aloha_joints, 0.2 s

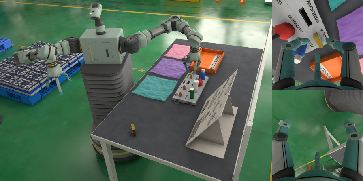R joints 97 44 -74 119 -124 133 118, 407 -195 166, 0 0 -100, 0 100 0, 142, tips 0 -82 147, 71 41 147, -71 41 147. L joints 74 133 -80 108 -112 105 -164, 61 639 88, -2 -3 -100, -29 -96 4, 55, tips 0 35 147, 31 -18 147, -31 -18 147. Torso joints 252. Base. Camera 1561 570 990, -79 -19 -58, -17 98 -9
[1.298, 2.320, -1.395, 1.886, -1.959, 1.835, -2.867, 0.38, 0.000, 0.035, 0.147, 0.031, -0.018, 0.147, -0.031, -0.018, 0.147, 1.702, 0.770, -1.299, 2.073, -2.165, 2.327, 2.063, 1.00, 0.000, -0.082, 0.147, 0.071, 0.041, 0.147, -0.071, 0.041, 0.147, 0.252, 0.000, 0.000, 0.000]

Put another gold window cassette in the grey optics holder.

[1.281, 2.289, -1.263, 1.974, -1.982, 1.910, -2.692, 0.39, 0.000, 0.036, 0.147, 0.032, -0.018, 0.147, -0.032, -0.018, 0.147, 1.701, 0.769, -1.300, 2.072, -2.166, 2.327, 2.063, 1.00, 0.000, -0.082, 0.147, 0.071, 0.041, 0.147, -0.071, 0.041, 0.147, 0.252, 0.000, 0.000, 0.000]
